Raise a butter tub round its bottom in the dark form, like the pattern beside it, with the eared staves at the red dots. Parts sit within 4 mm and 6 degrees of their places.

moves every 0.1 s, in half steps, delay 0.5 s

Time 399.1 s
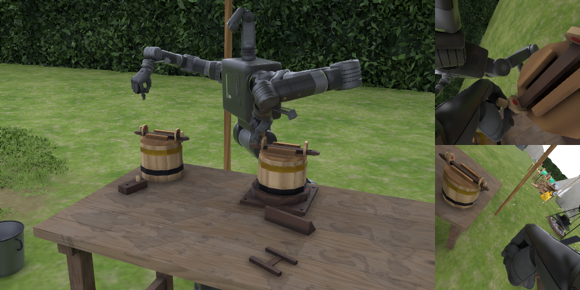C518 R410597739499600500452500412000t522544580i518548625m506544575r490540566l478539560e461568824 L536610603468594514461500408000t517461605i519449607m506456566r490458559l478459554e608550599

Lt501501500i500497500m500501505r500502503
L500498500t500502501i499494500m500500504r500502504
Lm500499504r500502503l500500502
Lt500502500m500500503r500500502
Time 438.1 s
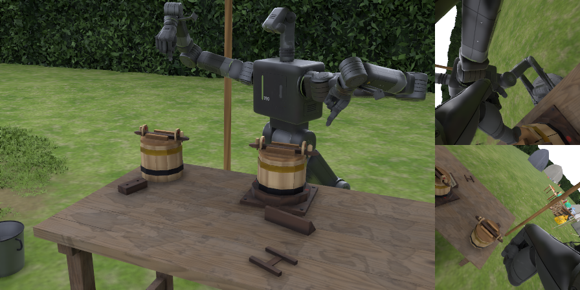C518 R448547702500600500477500403000t522544580i518548625m506544575r490540566l478539560e466552779 L600587596462590520458502409046t516496623i515412624m506456574r490459566l479461560e667556604

L466504440496494492500e450478466
L479502466e469484481
L493500489
L500498500
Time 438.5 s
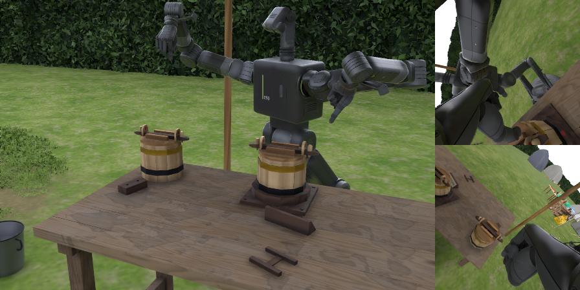C518 R448547702499600500477500403000t522544580i518548625m506544575r490540566l478539560e466552779 L598584586464591519458502409047t515495623i515411624m506456574r490459566l479461560e660548599

hold
hold
hold
hold
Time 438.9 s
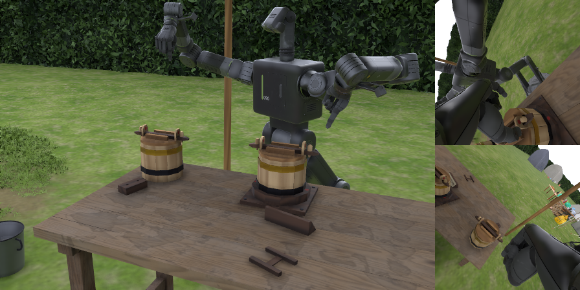C518 R448547701500600500477500403000t522544580i518548625m506544575r490540566l478539560e466552779 L593585576467593517461503408047t515496623i515411624m506456574r490459566l479461560e653545594

hold
hold
hold
hold
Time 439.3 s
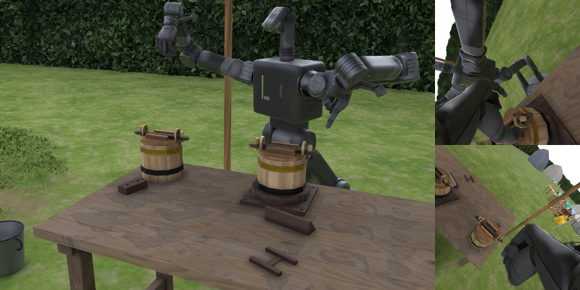C518 R448547702500600500477500403000t522544580i518548625m506544575r490540566l478539560e466552779 L593585576467593516461502408047t515496623i515411624m506456574r490459566l479461560e653544594

hold
hold
hold
hold
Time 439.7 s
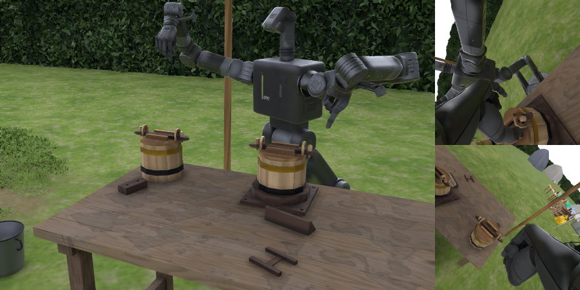C518 R448547702500600500477500403000t522544580i518548625m506544575r490540566l478539560e466552779 L593585576467593516461502408047t515496623i515411624m506456574r490459566l479461560e653544594

hold
hold
hold
hold
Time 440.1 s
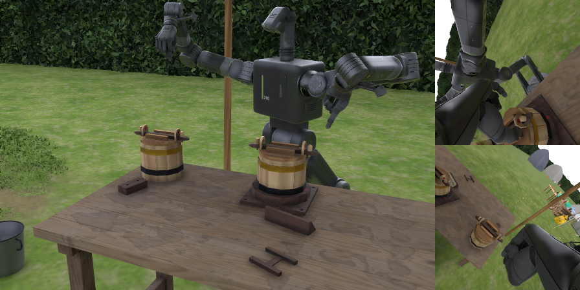C518 R448547702500600500477500403000t522544580i518548625m506544575r490540566l478539560e466552779 L593585576467593516461502408047t515496623i515411624m506456574r490459566l479461560e653544594

done
